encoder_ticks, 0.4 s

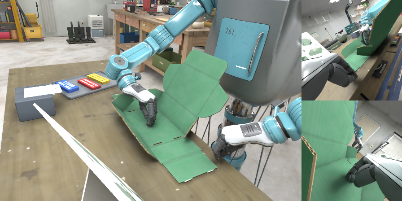R joints 53 10 -53 51 100 -73 -87, 468 4 15, -12 33 -94, -22 91 35, 0, tips 13 50 119, 21 48 124, 3 45 121. L joints -3 59 -22 119 58 -34 10, 375 230 25, 2 -33 -94, -89 42 -16, 0, tips 11 -46 121, 20 -47 124, 2 -49 124. Torso joints 370. Base. Camera 777 515 404, -45 -76 -46, -87 48 6
2645,2163,1449,2625,3188,1212,1062,0,13,50,119,21,48,124,3,45,121,2010,2723,1802,3404,2707,1667,2164,0,11,-46,121,20,-47,124,2,-49,124,370,0,0,2048

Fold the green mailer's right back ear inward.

2644,2154,1446,2604,3187,1212,1051,0,18,70,109,19,31,115,4,41,120,1818,2634,1944,3419,2672,1792,2343,0,14,-45,121,22,-49,125,3,-49,125,369,0,0,2048
